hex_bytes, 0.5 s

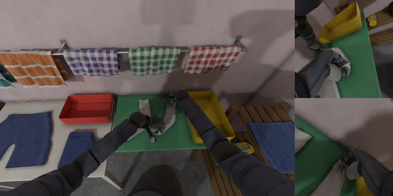R 159 701 537, 0 100 1, 4 -1 100, 0, tips 17 47 117, 21 60 123, 4 64 123, -12 67 122, -28 69 109. L 55 701 340, 1 100 0, -86 0 -52, 1, tips 17 -47 117, 21 -62 123, 4 -65 123, -12 -68 122, -28 -70 109. Base. Head 0 50. Camera 1534, 0 77 64, 100 0 0

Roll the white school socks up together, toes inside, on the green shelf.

7FA7BA801800800800E8F7F176983E80283F8258008008008007B58017FE7C58017FB7C281D800800800F127ED8838468017E581C80180780D8008438007FF849800800800800800800
